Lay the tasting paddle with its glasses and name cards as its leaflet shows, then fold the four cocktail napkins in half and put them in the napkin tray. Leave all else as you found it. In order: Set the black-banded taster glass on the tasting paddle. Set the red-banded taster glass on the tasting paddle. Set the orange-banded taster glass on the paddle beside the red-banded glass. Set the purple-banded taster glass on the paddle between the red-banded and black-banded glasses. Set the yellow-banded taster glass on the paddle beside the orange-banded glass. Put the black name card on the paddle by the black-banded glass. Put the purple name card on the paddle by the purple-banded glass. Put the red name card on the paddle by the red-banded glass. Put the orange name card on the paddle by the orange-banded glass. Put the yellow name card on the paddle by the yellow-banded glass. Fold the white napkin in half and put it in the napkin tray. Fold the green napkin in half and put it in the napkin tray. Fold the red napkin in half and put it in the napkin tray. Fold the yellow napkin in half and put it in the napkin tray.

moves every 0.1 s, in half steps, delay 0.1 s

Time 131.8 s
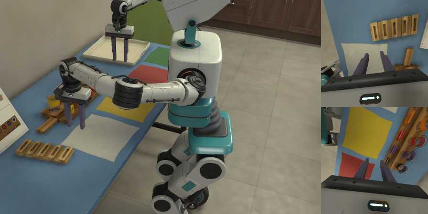C533 R460698646500600501401500516044e509625704 L426718536500600500403500525044e481646485

R492522428499506502500 L518510489500510500500
R494524429500504500500 L516508489500510500500
R494524429498504499500 L516508490501510498500
R494524429498506499500 L515510492501510498500
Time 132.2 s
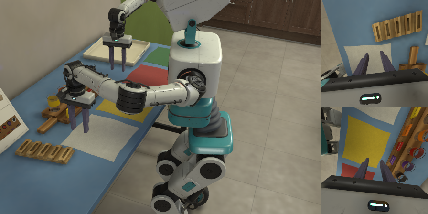C533 R458703628500600501402500521044e498623690 L430720533500600500406500534044e484648481

R494526429497506501500e469494441 L516512495500510500500
R496526429497506501500 L515512494
R495526431 L515514494500502500500
R495528431500504500500 L514518496
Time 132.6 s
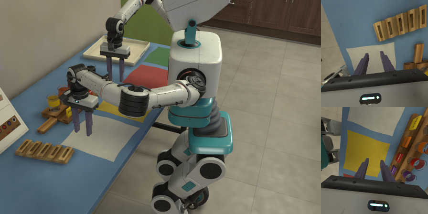C533 R457709613500600500403500525044e491622677 L433723532499600500408499538044e486650478

R496528429500506500500 L516522497
R496528423499508502500 L514524496
R497530421497508501500 L512524496e503502497
R497532419497508501500 L509526497
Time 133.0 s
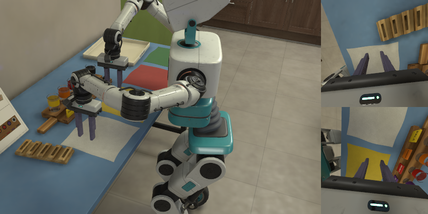C533 R456715598500600501404500529044e487624665 L436727531500600500408500538044e487651476

R497534419500508500500e484518421 L506526500
R498538423500508500500e487522424 L504526499
R499540432499508502500e490526436 L501524498
R499544451497506501500e491526451 L500524500
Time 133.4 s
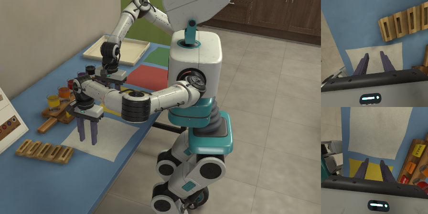C533 R456723581501600501406500535044e483629648 L437733530500600500408500538044e488652476

R497548465497506501500e491526463 L499526502
R496556480 L500524500
R499558491 L500522500
R499550497 L500518500
